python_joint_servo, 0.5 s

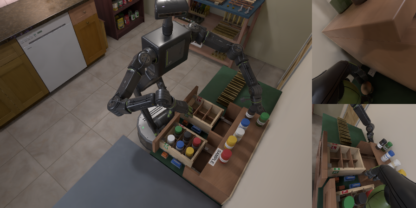R joints 47 63 -23 115 97 -87 -19, 409 -258 264, 0 0 -100, 48 88 0, 96, tips 15 -12 123, 21 106 124, 4 106 125, -13 107 122, -28 104 102. L joints 75 29 -96 53 80 -35 11, 673 210 26, 0 0 -100, -95 32 0, 33, tips 15 -25 125, 23 -73 126, 4 -74 125, -10 -40 66, -21 -39 60. Torso joints 456. Base. Camera 823 -783 1213, -46 40 -79, 66 75 -1
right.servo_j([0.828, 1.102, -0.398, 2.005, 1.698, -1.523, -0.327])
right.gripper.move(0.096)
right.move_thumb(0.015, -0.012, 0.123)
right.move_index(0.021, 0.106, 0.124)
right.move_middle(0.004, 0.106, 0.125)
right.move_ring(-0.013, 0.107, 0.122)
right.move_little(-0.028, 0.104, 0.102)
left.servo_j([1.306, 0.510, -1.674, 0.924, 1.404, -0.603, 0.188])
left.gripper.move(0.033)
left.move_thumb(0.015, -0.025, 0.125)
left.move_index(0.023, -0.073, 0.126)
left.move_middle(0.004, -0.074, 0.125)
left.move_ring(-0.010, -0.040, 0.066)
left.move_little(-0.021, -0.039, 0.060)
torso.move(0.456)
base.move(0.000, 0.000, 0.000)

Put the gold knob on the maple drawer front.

left.gripper.move(0.009)
left.move_thumb(0.016, -0.043, 0.122)
left.move_index(0.022, -0.065, 0.124)
left.move_middle(0.004, -0.064, 0.122)
